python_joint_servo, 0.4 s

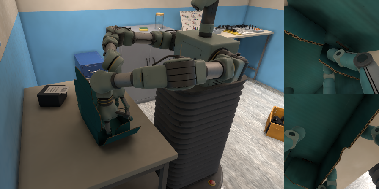R joints 99 9 -102 87 -109 96 42, 500 17 69, -1 0 -100, -100 -8 1, 89, tips 0 -51 147, 47 27 147, -45 26 147. L joints 104 20 -117 79 -95 86 100, 563 120 45, -4 0 -100, 30 95 -2, 67, tips 0 1 144, 97 -56 127, -8 -10 142. Torso joints 272. Base. Camera 726 757 602, -38 -78 -50, -91 42 3
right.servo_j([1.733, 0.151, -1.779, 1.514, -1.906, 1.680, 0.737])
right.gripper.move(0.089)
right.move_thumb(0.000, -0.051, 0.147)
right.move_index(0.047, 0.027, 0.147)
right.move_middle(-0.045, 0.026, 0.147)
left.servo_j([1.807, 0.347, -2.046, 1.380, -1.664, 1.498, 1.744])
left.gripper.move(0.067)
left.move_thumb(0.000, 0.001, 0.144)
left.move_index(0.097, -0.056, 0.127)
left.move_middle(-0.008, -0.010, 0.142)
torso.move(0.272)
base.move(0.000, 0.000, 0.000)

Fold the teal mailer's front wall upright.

right.servo_j([1.879, 0.356, -1.711, 1.627, -1.786, 1.711, 0.332])
right.gripper.move(0.070)
right.move_thumb(0.000, -0.041, 0.146)
right.move_index(0.042, 0.025, 0.147)
right.move_middle(-0.035, 0.021, 0.146)
left.servo_j([1.804, 0.343, -2.048, 1.372, -1.657, 1.505, 1.735])
left.gripper.move(0.066)
left.move_thumb(0.000, -0.013, 0.135)
left.move_index(0.092, -0.052, 0.133)
left.move_middle(0.004, 0.003, 0.133)
